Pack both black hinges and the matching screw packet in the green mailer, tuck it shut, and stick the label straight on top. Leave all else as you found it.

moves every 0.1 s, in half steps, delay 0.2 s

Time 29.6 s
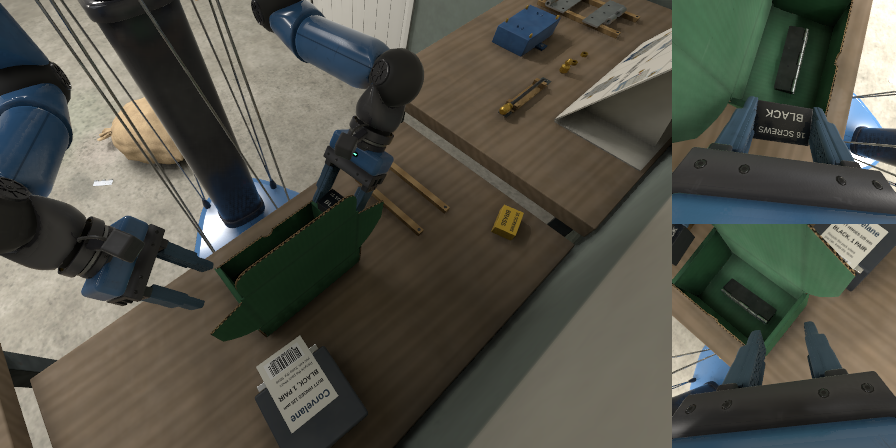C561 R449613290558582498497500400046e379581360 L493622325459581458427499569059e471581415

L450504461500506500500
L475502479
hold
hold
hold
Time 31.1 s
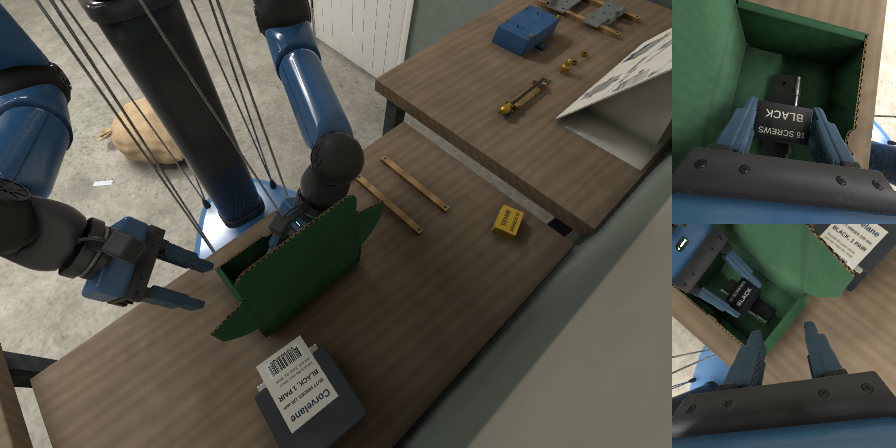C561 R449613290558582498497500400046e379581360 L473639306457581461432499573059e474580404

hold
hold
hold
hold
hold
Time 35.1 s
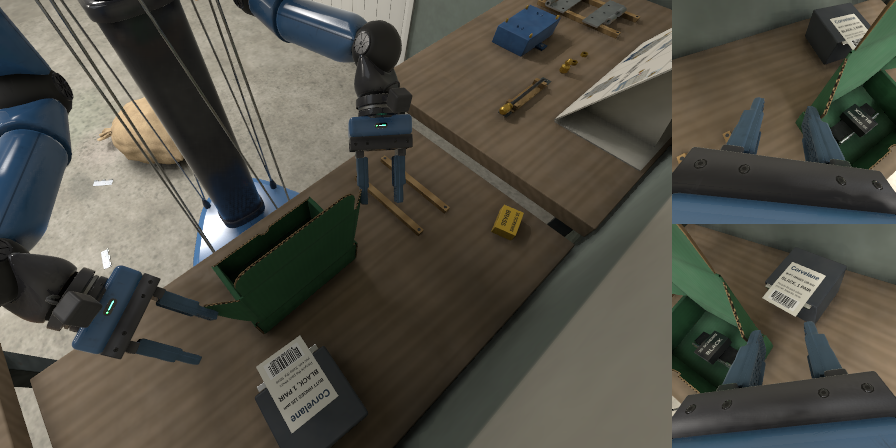C561 R455612272577562486483500401046e382581355 L515612324502562422400500497045e459580428

R523502520500456485500 L476502482484542503500
R527502521502454486500 L475500479486548504500
R527500521504452489500 L474498477488552505500
R528500524503448490500 L474498475490554505500
R528498524505446491500 L473498474491554508500
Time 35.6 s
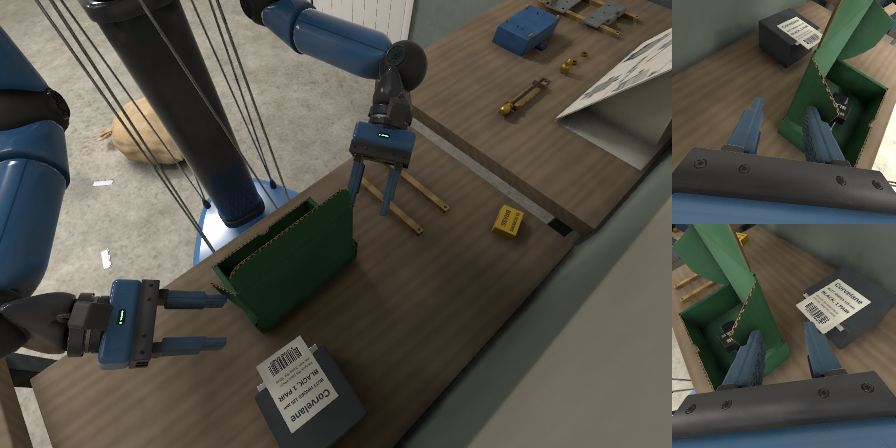C561 R460613278584551518520500402046e385580343 L509613320470551419406500534046e466581420

R528496524507448492500 L473496474491552508500
R526496523502460492500 L475496481494536504500
R524498523500474494500 L479498487496514499500
R519498521497484497500 L482500492497502497500
R513498517494490498460 L485500493495500496500
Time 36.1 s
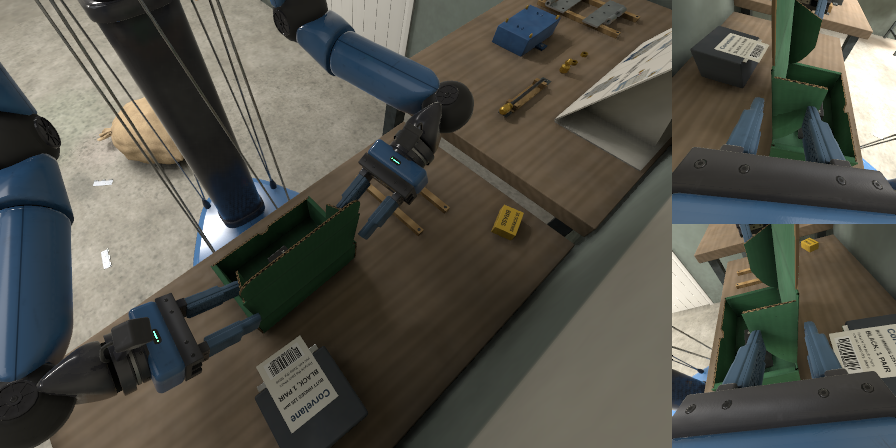C561 R467613284571543556562500422046e395574324 L502613314434543438431500573046e482579405

R509500511491494495460 L492500498493500496500
R504502506490496493460 L497502503492498493500
R501502503489498490500 L498502508489498490500
R499502502487498487465 L494502511485500487500
R496504507482498486500 L494504513480500483500
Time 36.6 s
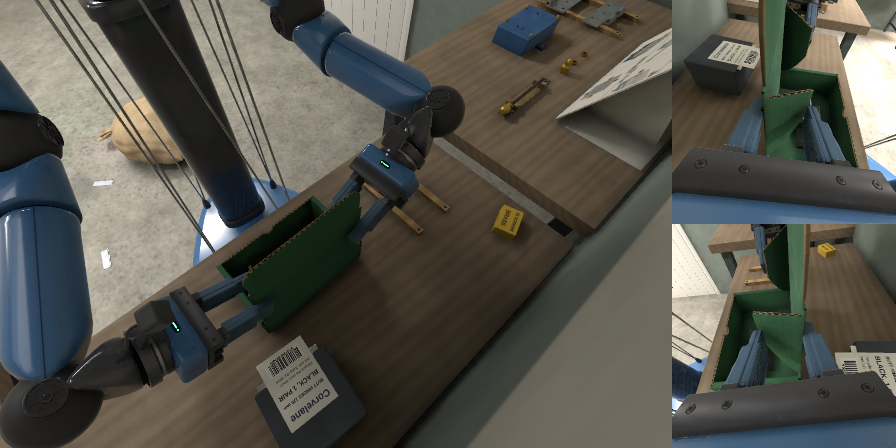C561 R471613287567543561570492429035e397574323 L499613313435542436432507573046e480580406

R489506513475500481500 L493506517475500479500
R486510517470500476500 L494508519470500476500
R486512518465500472500 L494510519467500472500
R483516520462500469500 L493514517463498471500
R483520520460500466500 L493514517462498469500
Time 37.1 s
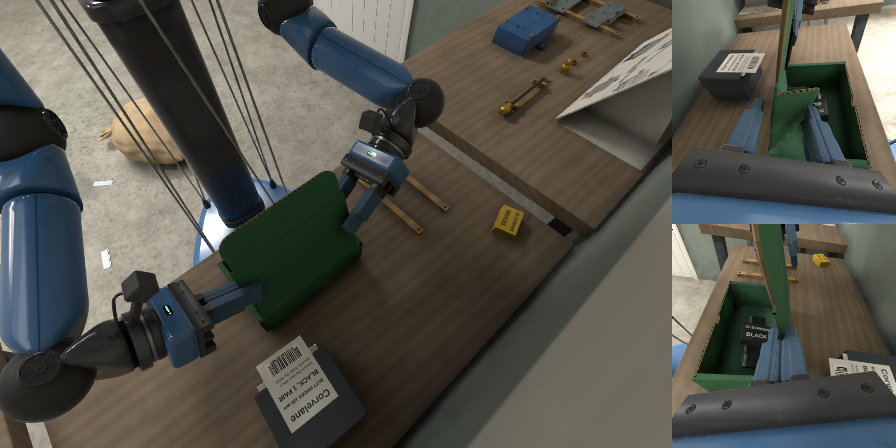C561 R469613290573542553567467434004e393577330 L497614317443539428436534569046e473581413

R485522520462500469500 L494514517464500469500
R486522517465500472500 L497512516466500470520
R489520513473500479500 L508506515474500477500
R493514508482500486500 L520498515483500486500
R496508505 L532490517491500495500
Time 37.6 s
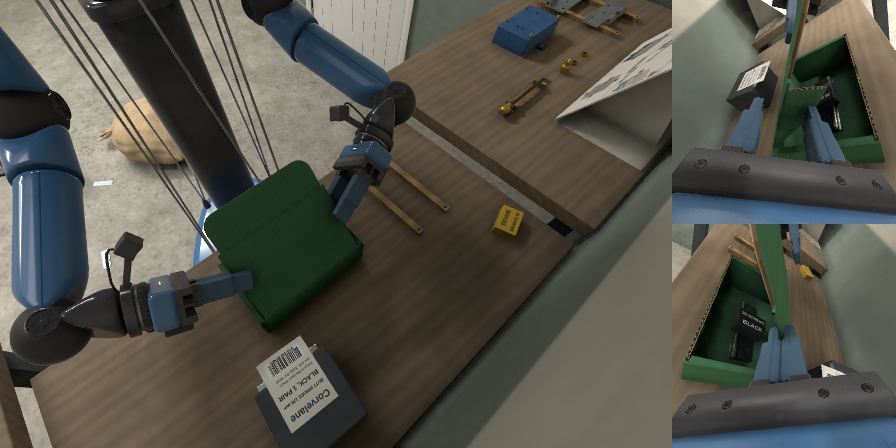C561 R464618295585534539551429452004e386580344 L495618322453527416452572550046e465581421

L541478515500498500500
L540454500515494499500
L531432489530488497500
L513428487539484498500
L492432493542482499500
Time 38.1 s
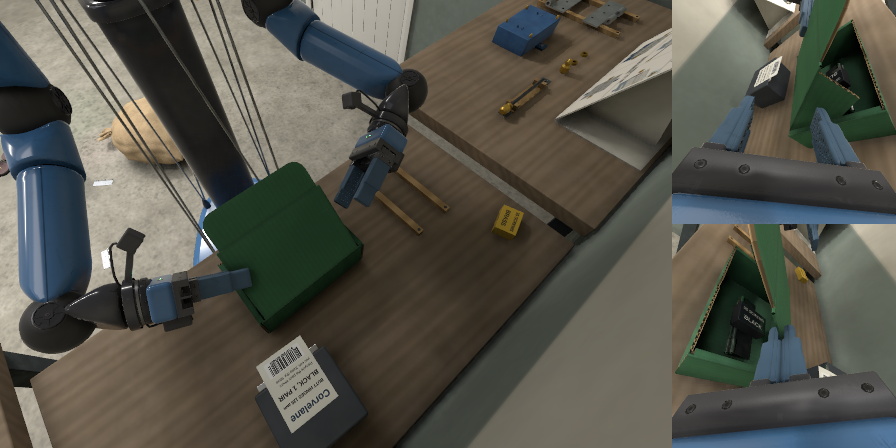C561 R463620296588531537545422457004e385581347 L504613325456528414456577547066e465581420

L451438495542480499500
L416448494540480498500
L401464487537482497500
L402482477534484498500
R500502500 L407496462532486500500
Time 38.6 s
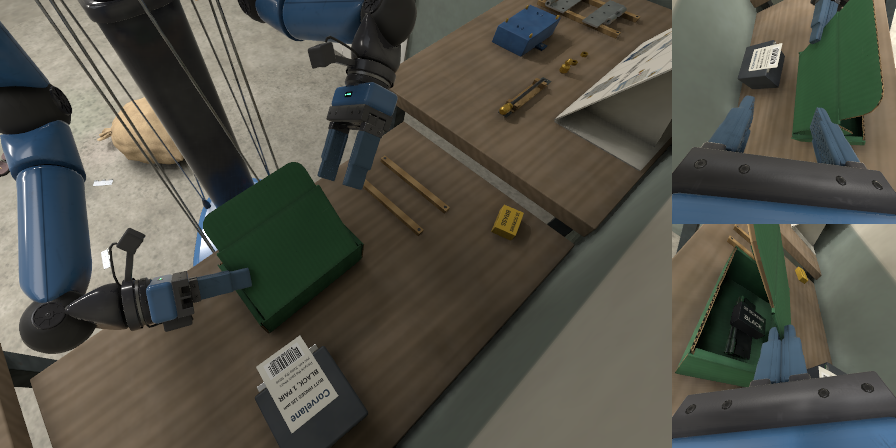C561 R463620296588531537545422458004e385581347 L496595323471561426448555565066e463580425

L412504453530486499500
L423506452523490501500
L434508456515494500500
L451514463
L467516472
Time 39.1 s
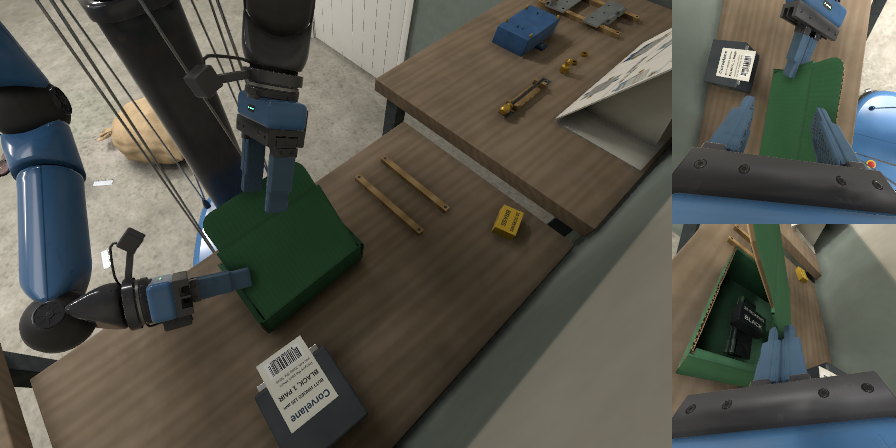C561 R463620296588531537545422457004e385581347 L471593312481580443439537570066e470581417

L483510486
hold
L500500500
hold
L500504500
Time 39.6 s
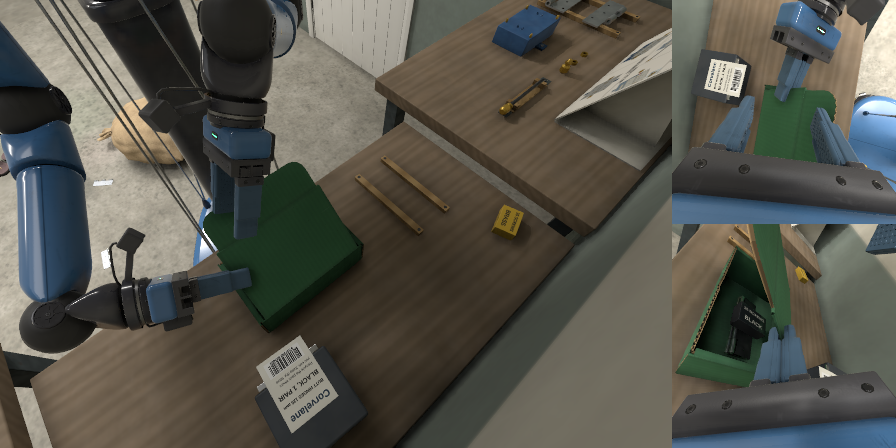C561 R463620296588531537545422457004e385581347 L463596306482581445438534571066e470581411

L495514509
L491528516500502500500
L491538516
L494542513
R501500498500500500500 L498546508
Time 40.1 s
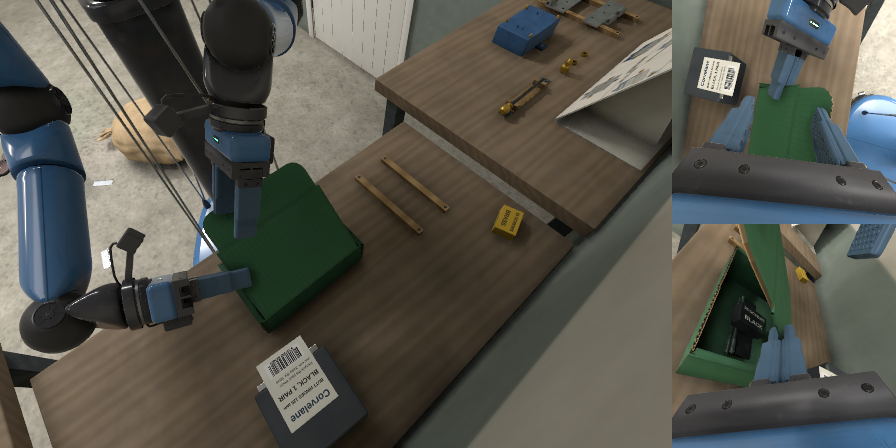C561 R463620296588531537545422458004e385581347 L461600308481581445439535571066e470581414

L501550503
L508548494
R500498500501500498500 L515544486
R497500501497500497500 L518538483501500498500
R497502503494500494500 L518532483
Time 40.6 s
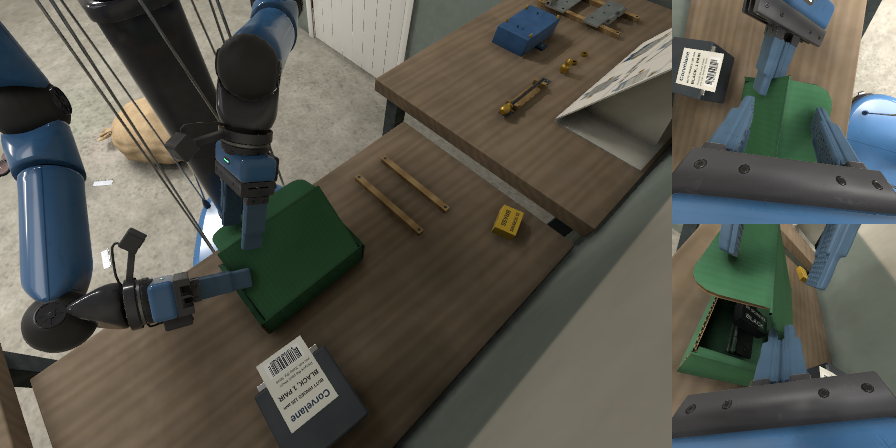C561 R463620296588531536545421459004e385581347 L461611309481581445439534571066e470581419

R497506503492500491500 L515526486
R494506504490498491500 L512522489
R494508506489498490500 L509522492
R494510506487498487500 L504520495
R494512506485498487500 L500520500
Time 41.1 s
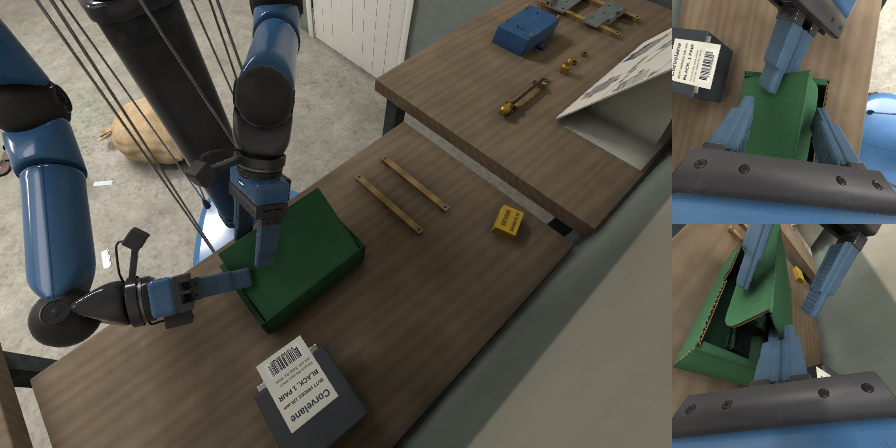C561 R463622297590528533539415466004e384581348 L464619305480582446439533572066e470581416

R494512506485498487500 L497518503
R494512506489498490500 L496514505
R494510506490498493500 L496512505
hold
R497504503 L500500500
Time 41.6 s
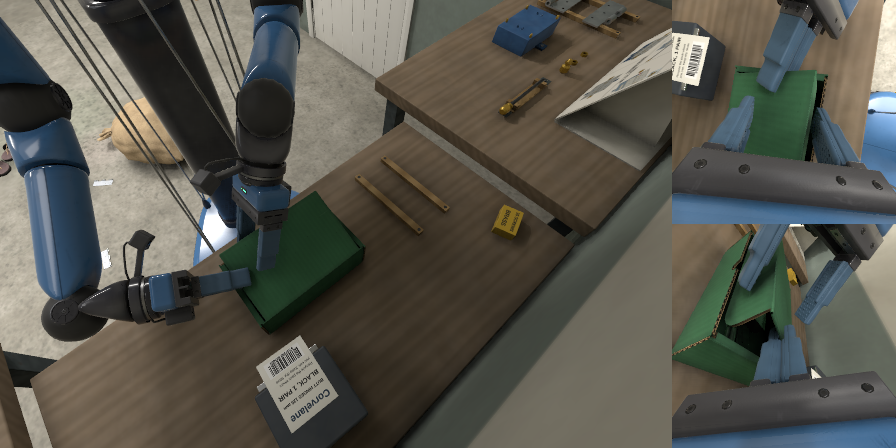C561 R462625298593521530529407477004e384581349 L463624306481582445439534572066e470581418

R497502503500498500500
hold
hold
L498500508
L494502517498502499500
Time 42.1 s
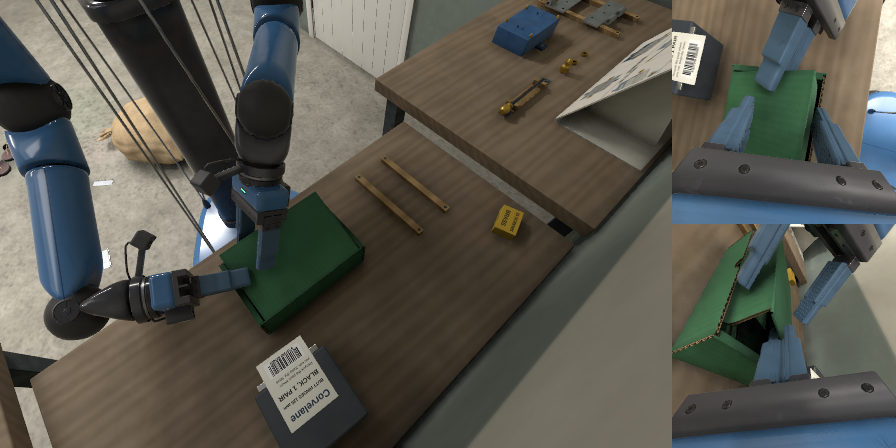C561 R462625298593520530527406479004e383581350 L463624307481582445439534572066e470581419

L493502521500504500500
R497502501500498500513 L491502520
R499502502 L494502513
hold
hold
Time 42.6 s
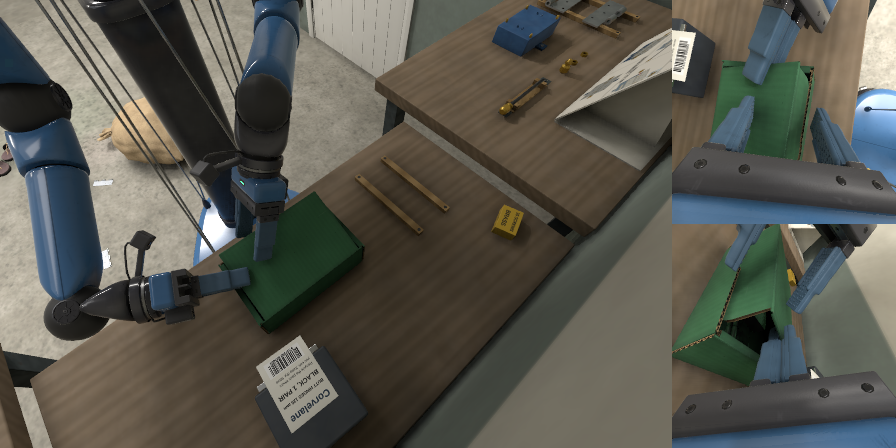C561 R462625298593520530527406479004e383581349 L461625311480581445440534573066e470581423

R499500497
R489496490
R475494479
R462492467
R456492461 L499502502
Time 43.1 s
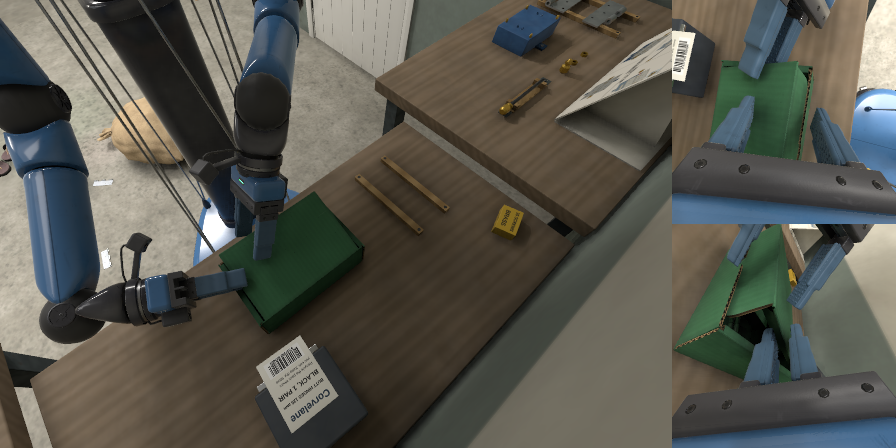C561 R460625297593520531527406479017e384581349 L461625311480581445440534572066e470581423

R460494466 L497510503
R470496476 L496520505
R485496487 L496526505
L496528505
R500500500 L497526503
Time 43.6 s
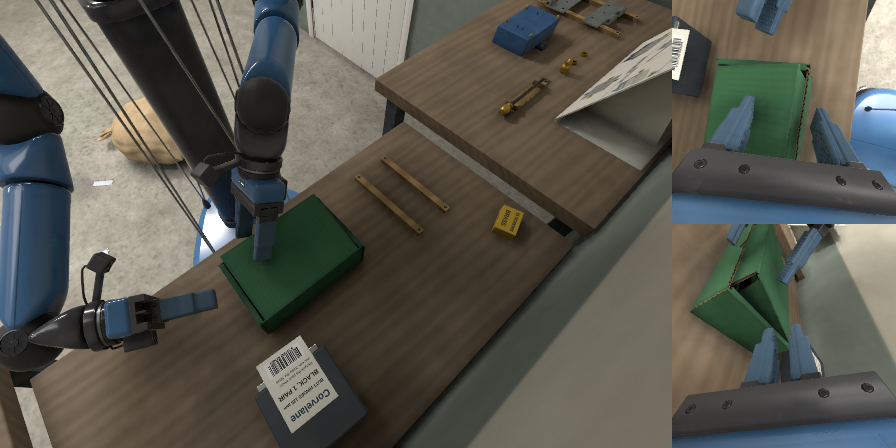C561 R450623288593520530527406479017e384580343 L461627312480581445440534572066e470581424

R500500500 L499522504
L499514502
hold
L500504500
hold
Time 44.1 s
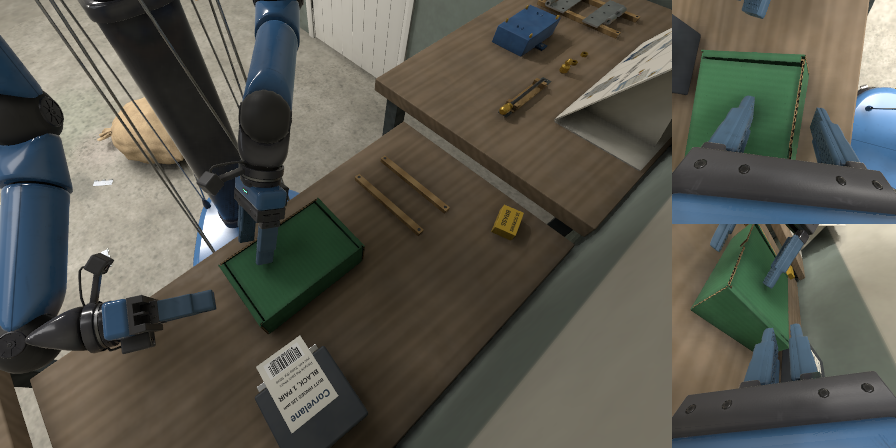C561 R450623288593520531527406479017e384580342 L460632312480581445440534572066e470581424

hold
R510504489496510501513 L500482500502500501460
R523508476490520499500 L504460501502500501460
R538512460482532492500 L519448500503494505460
R549514445473546485500 L539452502505486512500
R551514439471550480500 L572466504506476519460
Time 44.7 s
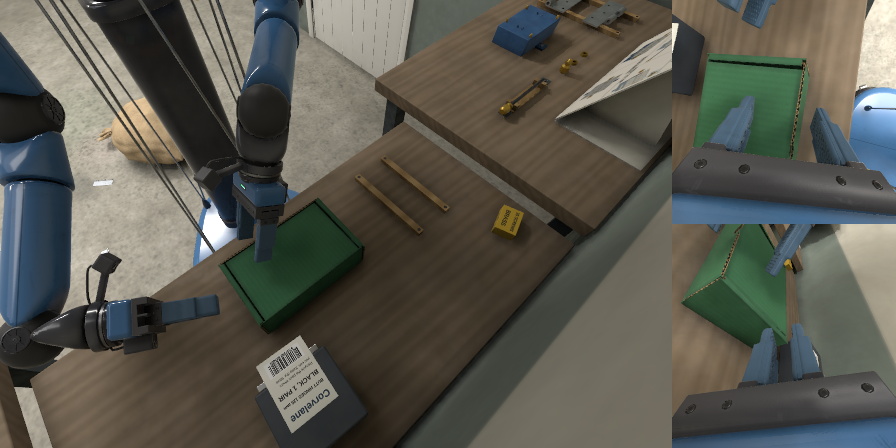C561 R452624285595521523526405481027e384580344 L461628313480582446440534573066e470581425

R547514439474548477500 L601482505510468526460
R537512451481538481500 L616494506513462532500
R524510470487524487500 L616498506514462530500
R511504485494512494500 L593500505510470522500
L562498503508480515500
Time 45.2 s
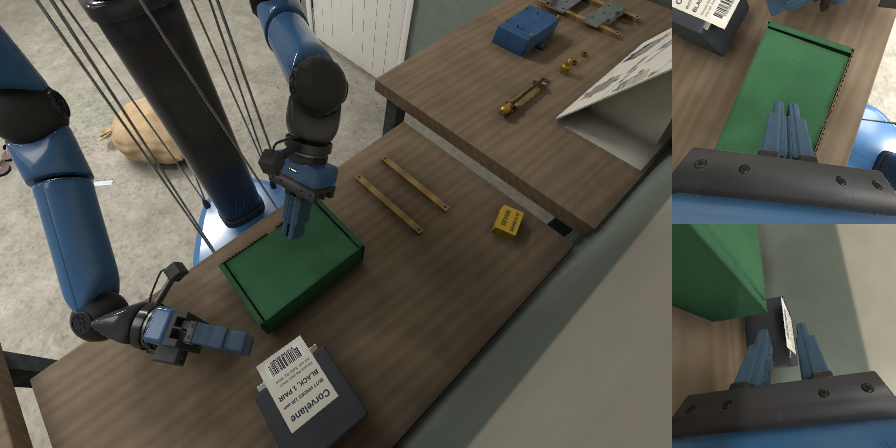C561 R465628271598504480503400497030e385580344 L482621314476581446419514557000e469581420

L528498503504490508500
L508500502
hold
hold
R509500497504500501500
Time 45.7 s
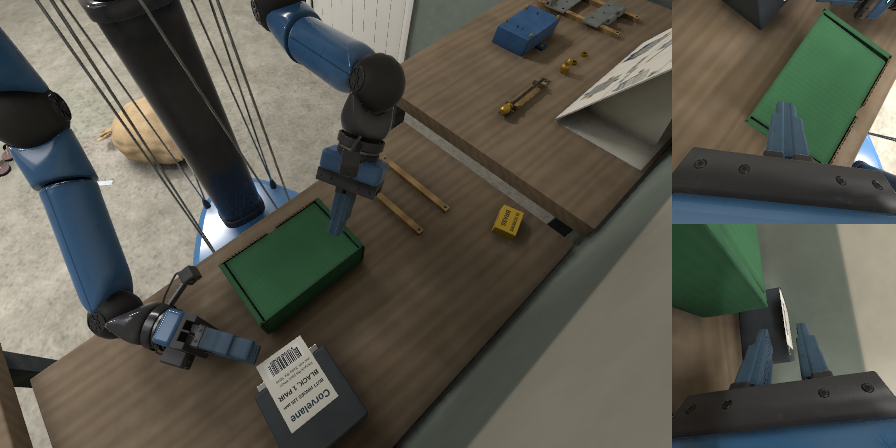C561 R467629269597501475501400500030e386580343 L497620316474581447410500543000e471581415

R519498494509500505500
R532496491510500507500
R541496490508500507500
R534498492
R523500495
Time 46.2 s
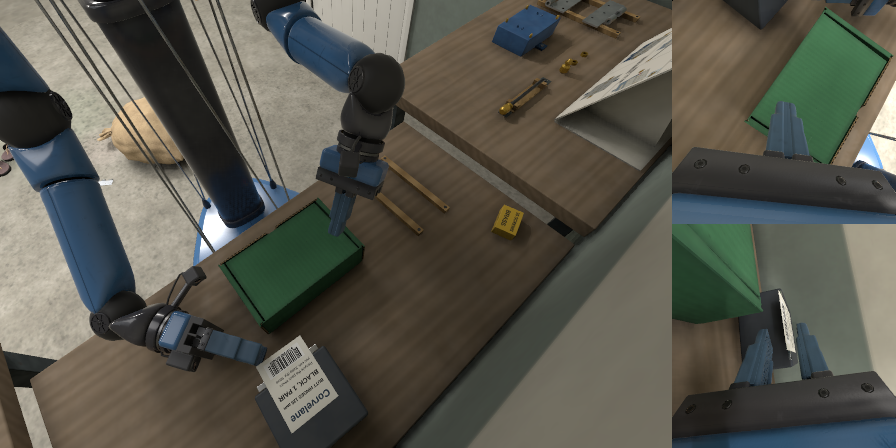C561 R471628268597505475504400495030e387580342 L497621315475581447410500543000e471581415

R511500497
hold
hold
R500498500500500500470
R500500500
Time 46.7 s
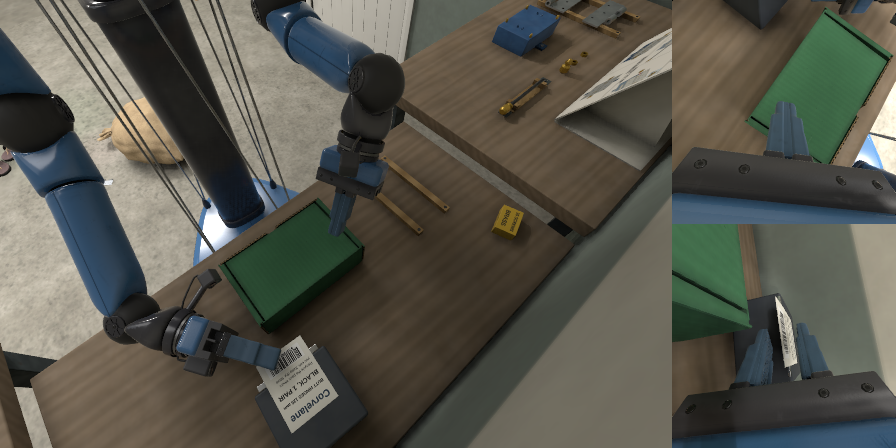C561 R477628266597507475505400493030e389579340 L497621315475581447410500543000e471581415

R500500500
hold
hold
hold
hold
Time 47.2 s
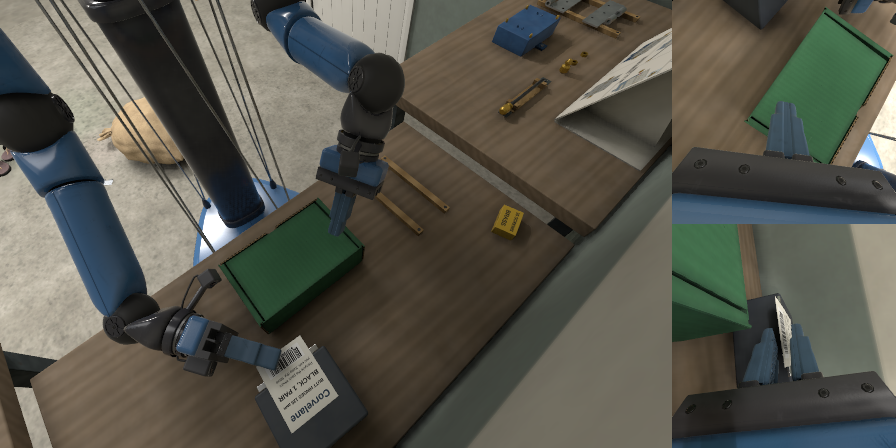C561 R477628266597507475505400493011e389579340 L497621315475581447410500543000e471581415

hold
hold
hold
hold
R497488501
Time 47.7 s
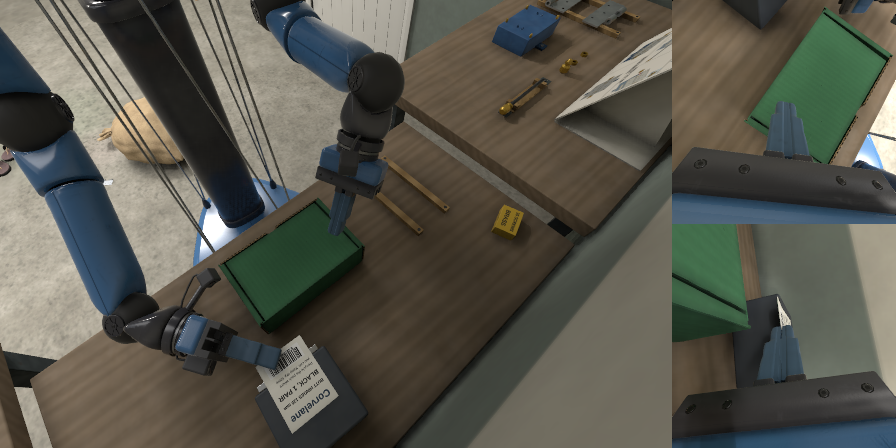C561 R476628267597506475505400493000e389579340 L497620316475581447410500543000e471581415

R495472509
R490452524
R490440539501500503500
R492456558503498503500
R493480573505498504500
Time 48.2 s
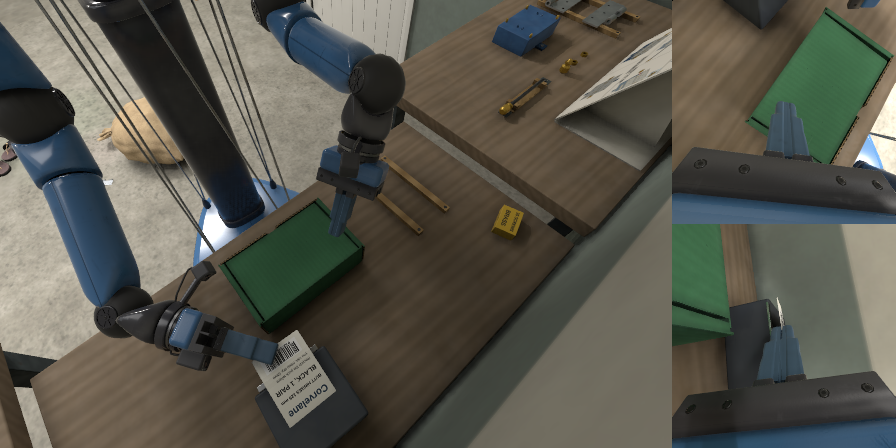C561 R475622269597507476506400493000e386580346 L497621315474581447410500543000e471581415

R496490585505496504500
R496490589504496506500
R496494591504496506500
R495500593505496504500
R496510591506496502500
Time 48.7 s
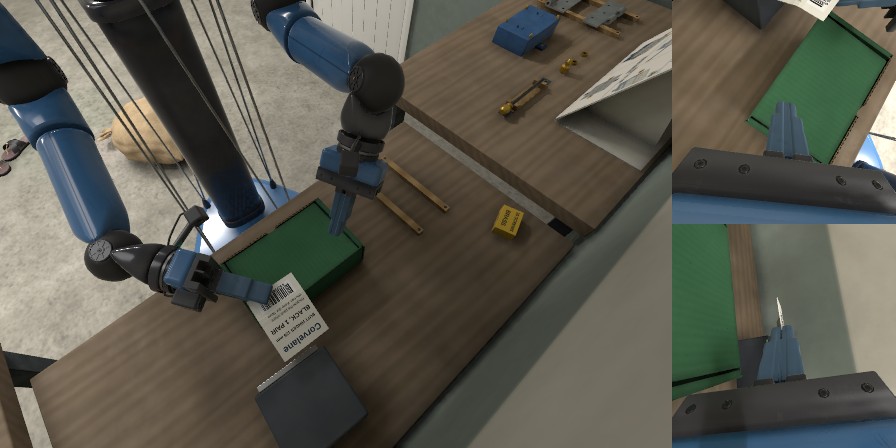C561 R473615289597513478511401489000e375580365 L497621315474581447410500543000e471581415

R498520584506496502500
R499524561504496499500
R499520535
R501512517503498499500
hold
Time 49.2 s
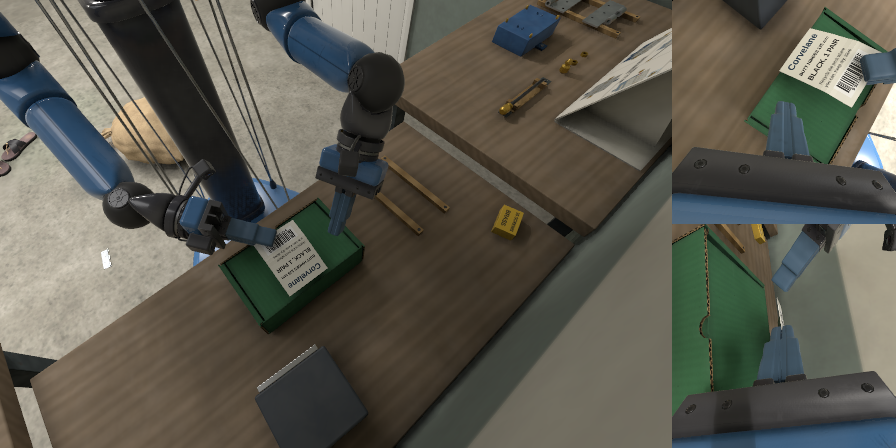C561 R472618312597516482514402484000e362577373 L497620316475581447410500543000e471581415

hold
hold
R498506499 L487500487
R498512499 L474502475
R500518500 L462504462
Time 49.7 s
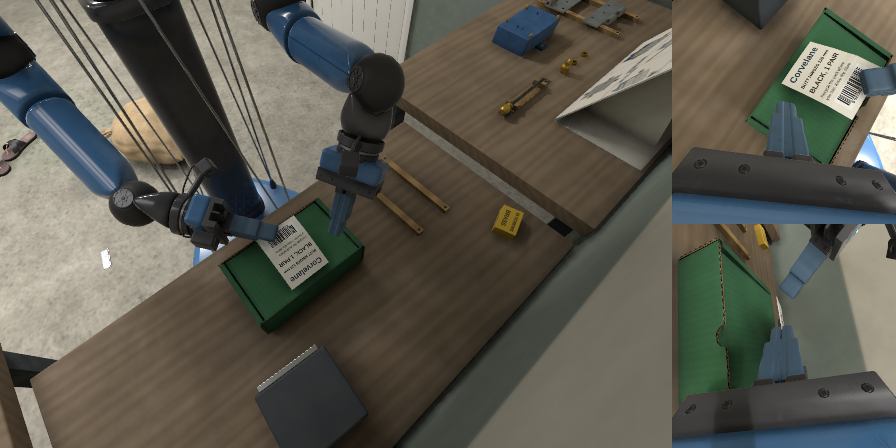C561 R472620314597516483513402483000e362577373 L497621315475581447410500543000e471581415

R499520502500502500500 L453506456
R497520503 L457510459
R496518505 L465512466
R496516505 L473516472
R496512505 L478522476
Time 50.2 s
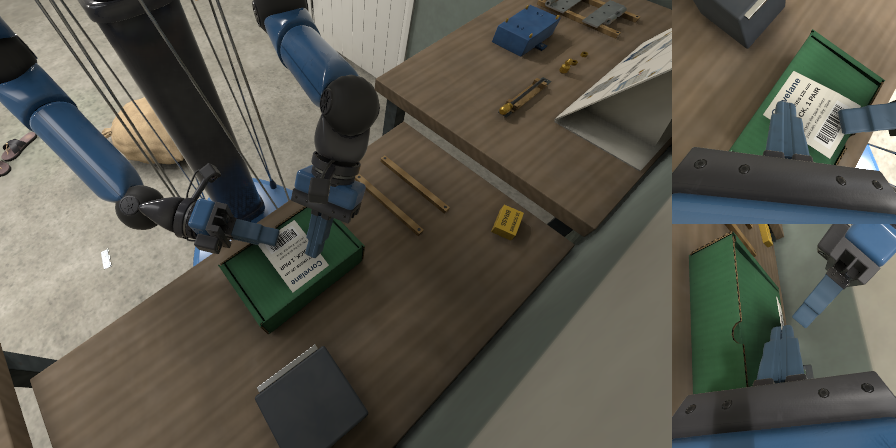C561 R472625314597516482513402483000e362577372 L487622305475581447410500543000e472581411

R497506503 L486520485
L494516494
L498512499
L500510500
L500508500
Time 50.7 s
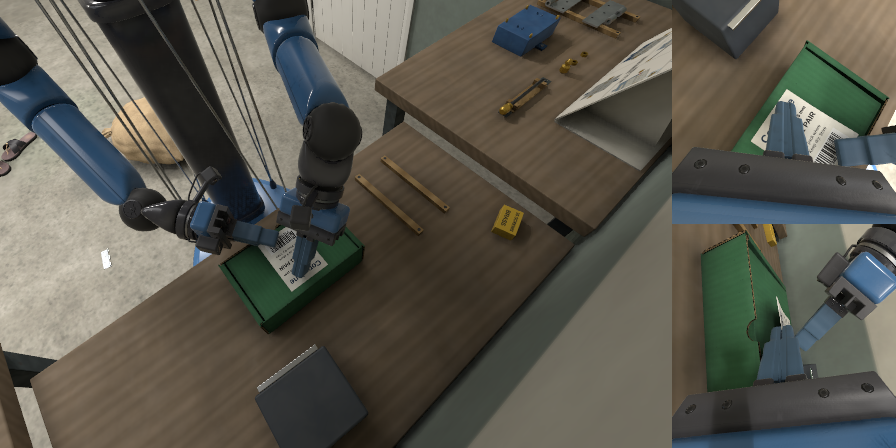C561 R471627315597516482513402483000e363577372 L482628300475581447410500543000e473580407

R500500500500500500513 L500510500
R500498500
R499496502
R499496502
hold
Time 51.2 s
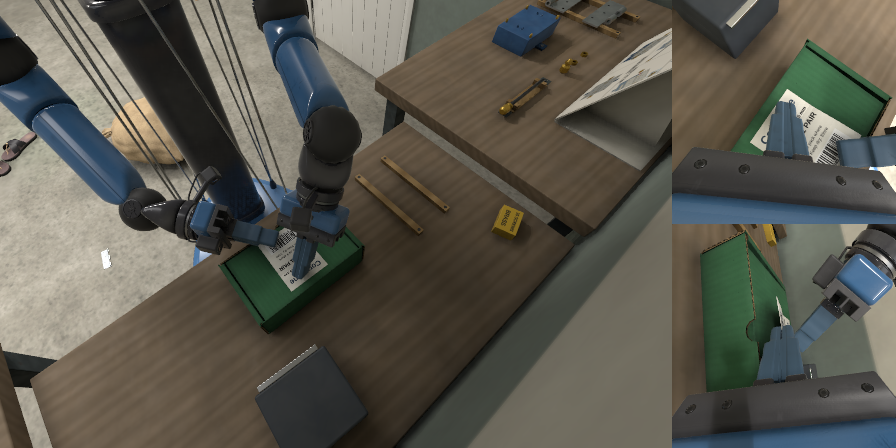C561 R471627315597516482513402483000e363577371 L482628300474581446410500543000e473580407

hold
hold
hold
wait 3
R501500496
hold
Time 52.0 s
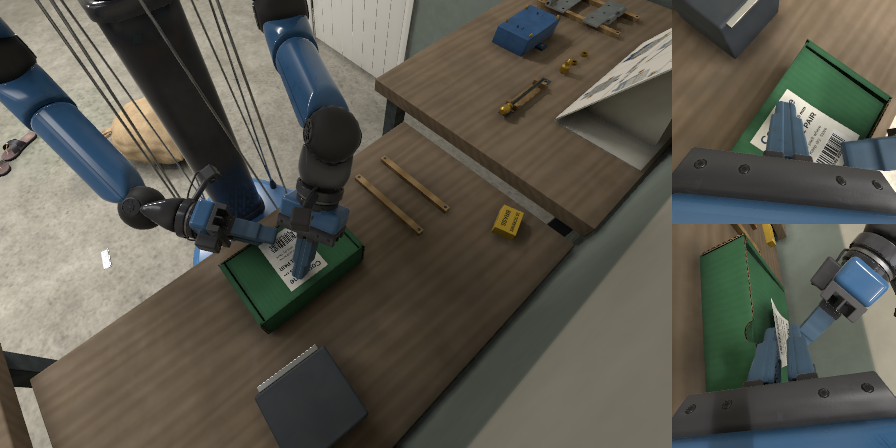C561 R471626316597516482513402483013e362577372 L482628300474580446410500543000e473580407

hold
hold
R487500502
R469498505 L500508500
R458494507
R453490510499500502537
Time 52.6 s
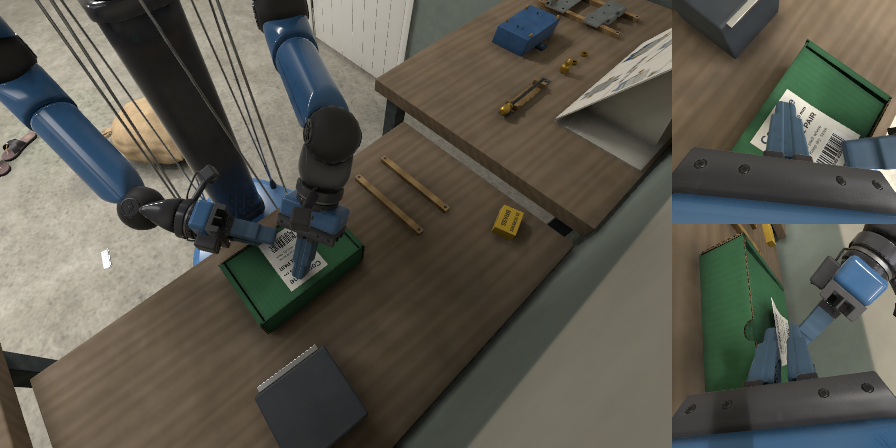C561 R470626315597516482513402483013e362577373 L482628300474580446410500543000e473580407

R455486511501498509500 L499500502
R459482510504498520500 L496496507
R461480510507500532500 L479494525
R463478511507502536500 L466496541
R470480509506502533500 L474504534
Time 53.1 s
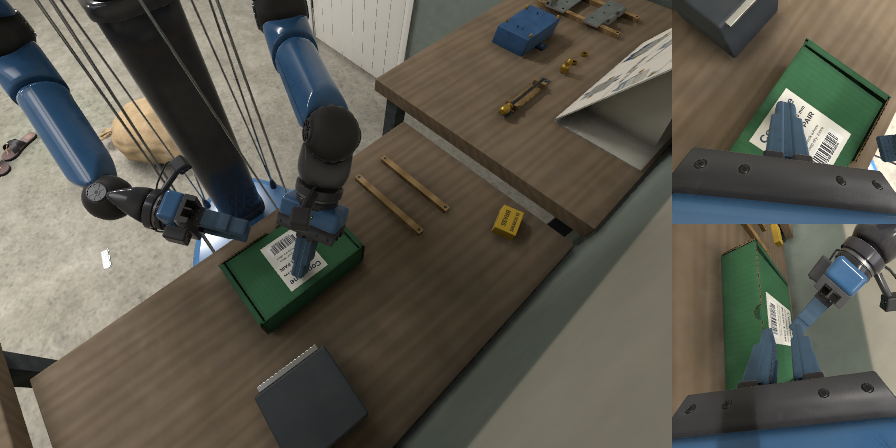C561 R458623318596524483521404482027e359573385 L482628300475581447410500543000e473581408

R477486505504500527500 L489510515
R489494501502500513500 L497510501
hold
hold
hold
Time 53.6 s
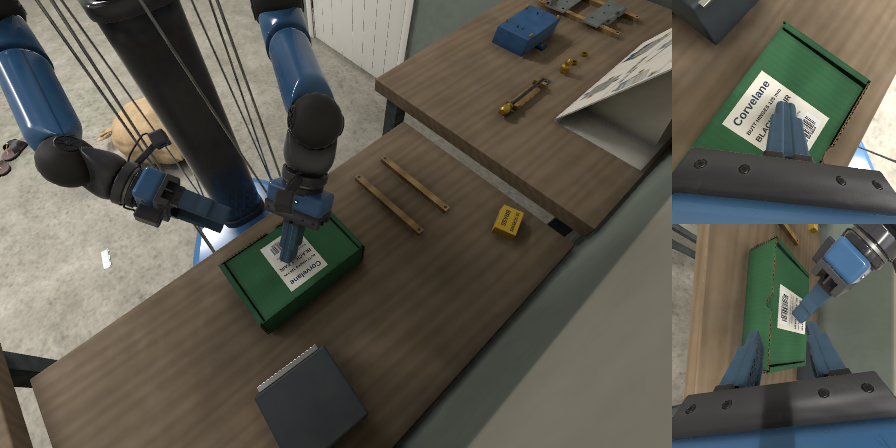C561 R450619320586549484545413478050e355569392 L476629307475581447410500543000e470581415

R500500500 L500498500
L496492505
L479492525
L467498542
L474504534
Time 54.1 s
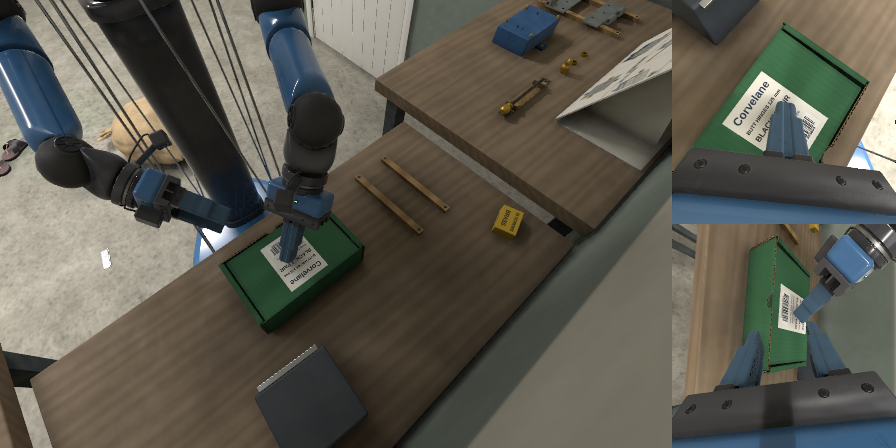C561 R451619320586549484545413478050e355569392 L476628307475581447410500543000e470581416

L489510515
L497510501
hold
L501504498
hold
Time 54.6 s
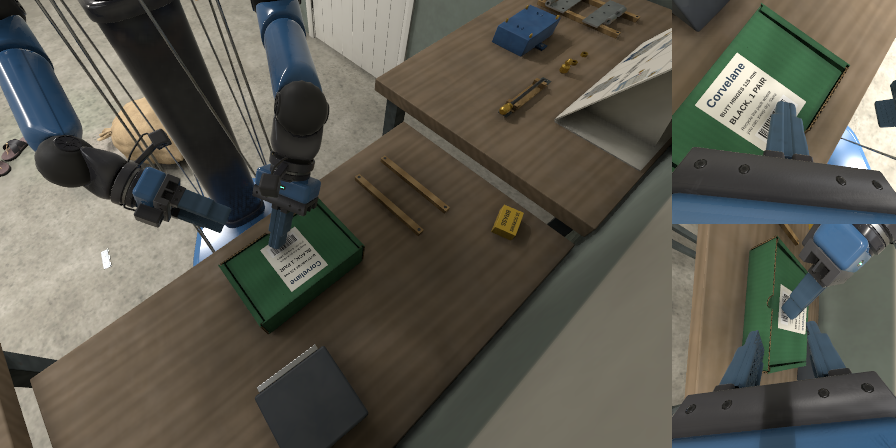C561 R450619320586548484545413478050e355569392 L471629314475581447410500543000e469581423

hold
R489494507 L507488504500500500540
R478488516 L519468512502500501540
R475486519 L544444527500500500540
R479488519 L566432544500500500540
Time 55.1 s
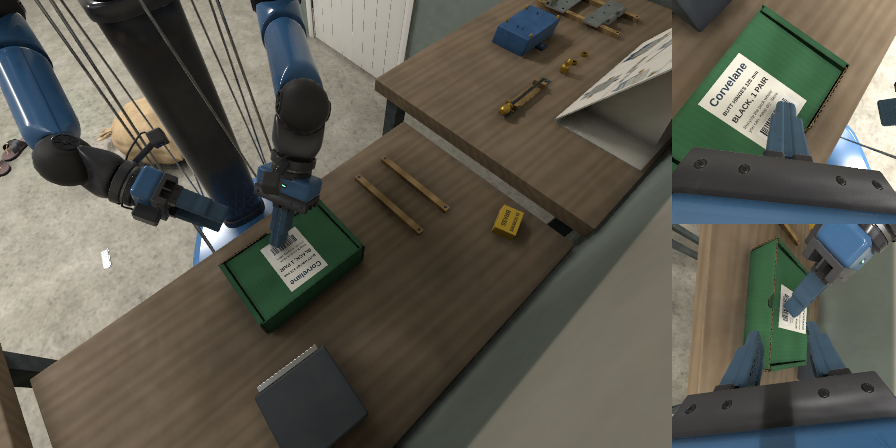C561 R449618321586549484545413478050e355568393 L472627314474581447410500543000e468581423

R487492513 L577432554500500500540
L579442555500500500529
L564460544
L541478528
L521490513
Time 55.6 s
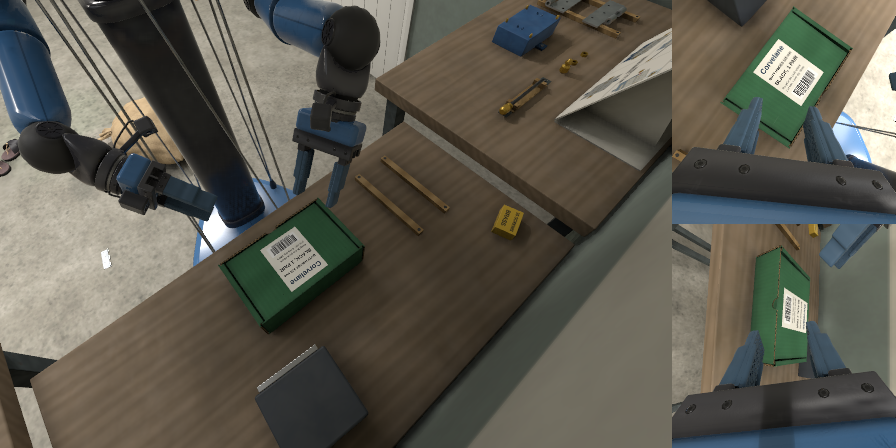C561 R445616324586548484545413478050e355565399 L490610328474580446410500543050e465580425

R500498500
hold
hold
hold
hold
